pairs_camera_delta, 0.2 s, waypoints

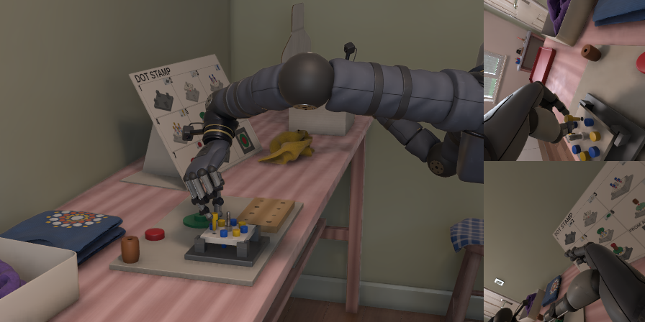R 131 -204 1892, -53 17 -83, -85 -11 52, 96, tips 15 -12 123, 21 106 124, 4 106 125, -13 107 122, -28 104 102. L -56 99 1402, 29 96 -1, 62 -19 76, 3, tips 15 -34 124, 16 -58 125, 6 -44 65, -10 -42 57, -22 -42 52. Base. Camera 562, 0 -96 -26

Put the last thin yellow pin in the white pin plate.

R: position x=+0 y=+0 z=+0 | L: position x=+0 y=+5 z=+1 rotation rx=-0.5 ry=+0.2 rz=-0.3 grip=-3 thumb thumb_x=+1 thumb_y=-8 thumb_z=-2 index index_x=+1 index_y=+7 index_z=-2 middle middle_x=+0 middle_y=+0 middle_z=+0 ring ring_x=+0 ring_y=+1 ring_z=+0 little little_x=+0 little_y=+0 little_z=+0 | base forward=+0 left=+0 turn_left=+0.0
